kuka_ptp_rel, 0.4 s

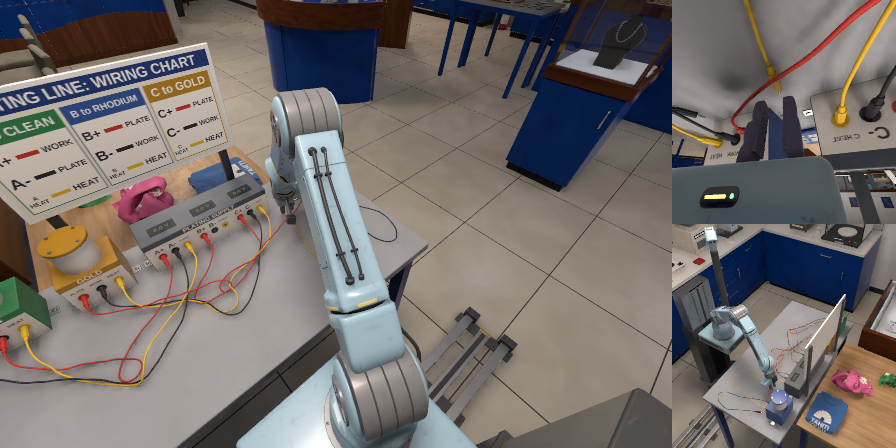R joints 22 49 3 95 -6 25 -17, 631 -195 54, 26 -4 -96, 17 99 0, 18. Torso joints 545. Base. Camera 0 132 713, 52 -45 -72, -65 -76 0

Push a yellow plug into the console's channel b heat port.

PTP_REL {A1 0.08, A2 3.49, A3 0.07, A4 -1.55, A5 0.35, A6 -2.81, A7 0.31}
GRIP(17.5)
